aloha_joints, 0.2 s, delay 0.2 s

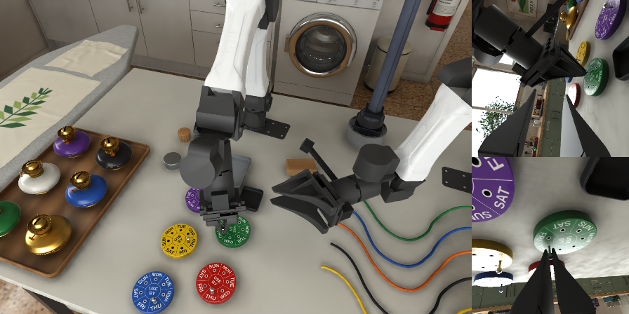R joints 8 11 117 25 78 -19, 431 -227 28, 42 27 -86, -51 86 3, 6. L joints 55 35 133 -77 100 90, 353 -142 94, 71 -71 -1, -1 0 -100, 36. Camera 743 -61 604, -64 -28 -72, -40 92 0
[0.958, 0.605, 2.323, -1.350, 1.744, 1.575, 0.49, 0.136, 0.189, 2.035, 0.434, 1.357, -0.334, 0.08]

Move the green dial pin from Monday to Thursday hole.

[0.958, 0.605, 2.323, -1.350, 1.744, 1.575, 0.49, 0.136, 0.190, 2.042, 0.431, 1.358, -0.334, 0.24]
